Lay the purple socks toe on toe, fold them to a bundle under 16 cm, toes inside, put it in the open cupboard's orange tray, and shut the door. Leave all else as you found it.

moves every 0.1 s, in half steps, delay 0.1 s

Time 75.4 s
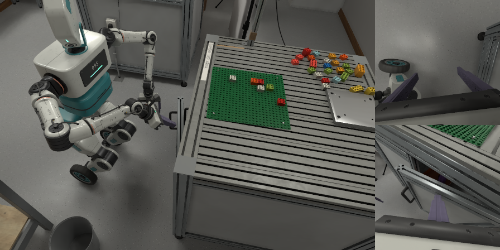C550 R496737444565572526537500407000e394680380 L445844562500600501600500505128e446717607

R532498497503500490500
R529498497503500490500
R527498496501502492500
R525500497503502493500
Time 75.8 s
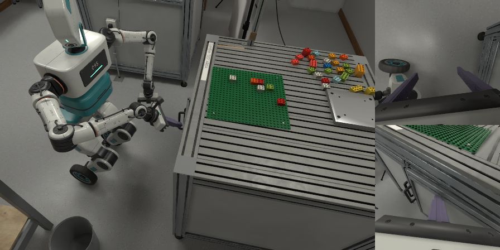C550 R503736443569567527536500407000e396682380 L445844562500600501600500505128e446717607

R525498497503500493500
R515500497
hold
R500500500
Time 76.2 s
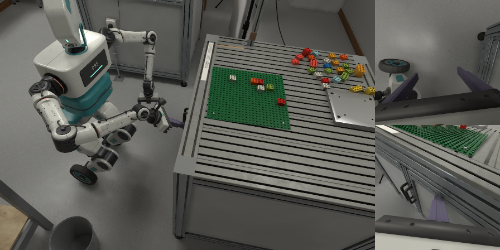C550 R506736443571564528536500407000e397684381 L445844562500600501600500505128e446717607

hold
R496500501
R478496503
R457488508502500499540
R438484512502500499540
R427482514500500500540
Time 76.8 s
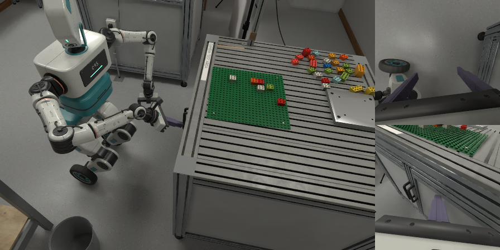C550 R499735444572564528536500407000e391683377 L445844562500600501600500505128e446717607

R424478514500500500540
R427478514498500501540
R438482512500500503540
R454488510501500502540
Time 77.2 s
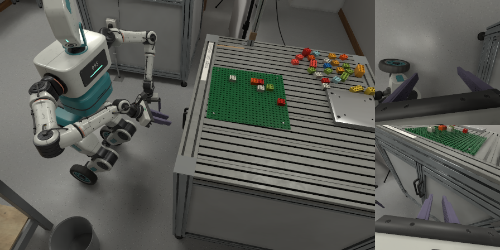C550 R483730447572564528536500407050e382681373 L445844562500600501600500505128e446717607

R475494506500500500531
hold
hold
hold
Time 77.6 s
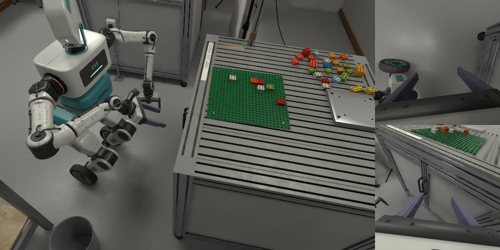C550 R478729448572564527536500407090e381681372 L445844562500600501600500505128e446717607

hold
hold
hold
hold
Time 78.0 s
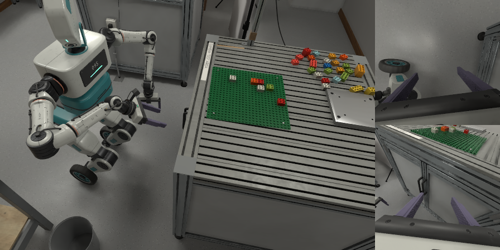C550 R478729448572564527536500407090e381681372 L445844562500600501600500505128e446717607

hold
hold
hold
hold
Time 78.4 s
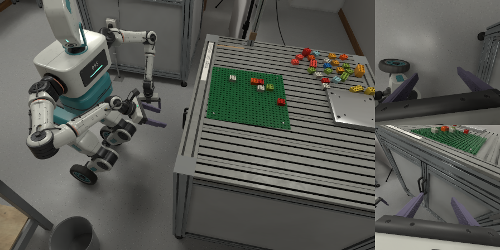C550 R478729448572564527536500407090e381681372 L445844562500600501600500505128e446717607

done
